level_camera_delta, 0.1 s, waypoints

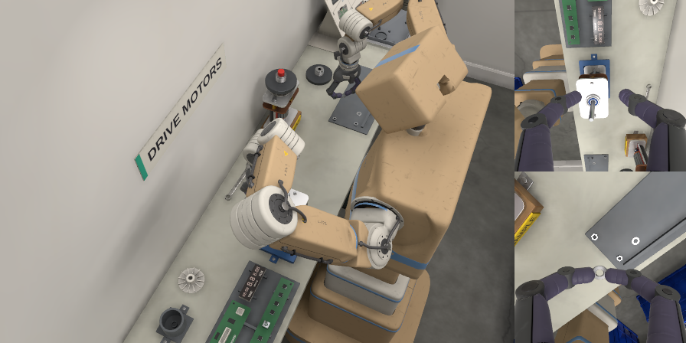R 249 1250 1143, 0 100 1, 95 0 32, 11, tips 0 -14 129, 0 13 130. L -19 1072 619, 0 100 0, -90 0 44, 46, tips 0 31 146, 0 -31 146. Base. Camera 1388, -3 83 56, 100 4 0

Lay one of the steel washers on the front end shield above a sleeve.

R464465417498500500489t500501499i500497498 L500500500500500500501i500500500 B500500500
